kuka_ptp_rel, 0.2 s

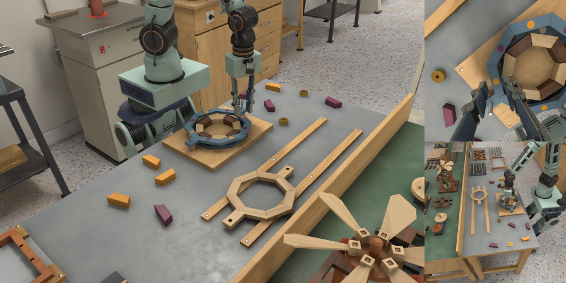R joints -28 10 -19 134 4 37 27, 355 52 85, 0 -2 -100, -36 -93 1, 32. Torso joints 359. Base. Camera 1014 -745 662, -59 58 -56, 73 69 -5

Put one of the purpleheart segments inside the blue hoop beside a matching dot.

PTP_REL {A1 -1.76, A2 -4.39, A3 0.57, A4 -4.16, A5 -2.54, A6 8.28, A7 3.71}
GRIP(36.6)
